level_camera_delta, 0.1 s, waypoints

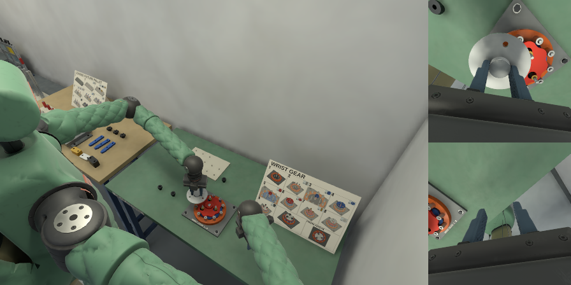R 103 977 483, 0 100 0, 41 0 -91, 48. L -117 1028 764, -1 100 1, 99 1 -13, 35. Base. Camera 1159, -2 67 74, 100 3 0

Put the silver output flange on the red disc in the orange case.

R500500500500498499500 L560506472500493499465 B500500500
